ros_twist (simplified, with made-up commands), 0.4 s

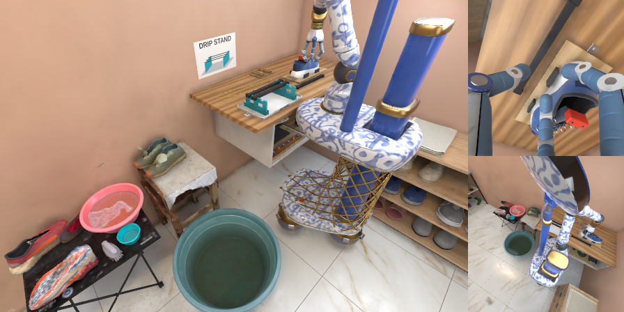R 353 -188 995, -1 1 -100, 100 -1 -1, 43, tips 0 -29 147, 26 15 147, -25 15 147. Base. Camera -352 1008 1409, 59 -49 -64, -67 -74 -5

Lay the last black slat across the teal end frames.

twist: {linear: {x: 0.002, y: -0.037, z: -0.175}, angular: {x: -0.01, y: 0.00, z: -0.05}}
gripper: {position: 0.043}
thumb: {thumb_x: 0.000, thumb_y: 0.000, thumb_z: 0.000}
index: {index_x: 0.000, index_y: 0.000, index_z: 0.000}
middle: {middle_x: 0.000, middle_y: 0.000, middle_z: 0.000}
cmd_vel: {linear: {x: 0.000, y: 0.000}, angular: {z: 0.000}}
